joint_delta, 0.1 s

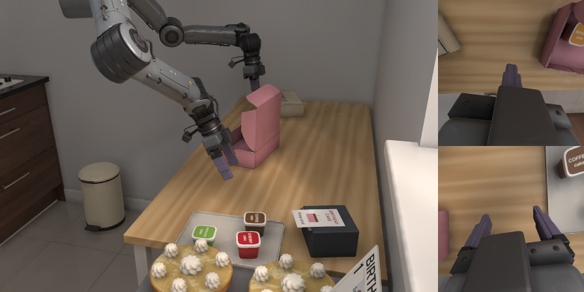R joints 6 61 -57 112 -17 -58 108, 343 -327 106, 39 -17 -91, -39 -92 0, 84. L joints 33 12 -10 60 -74 -69 37, 572 212 163, 11 -9 -99, -64 -77 0, 0. Torso joints 695. Base. Camera 110 -1399 648, 17 90 -39, 98 -19 -2

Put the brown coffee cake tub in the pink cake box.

R484562512480511587485500 L500500500500500500500501 B500500500
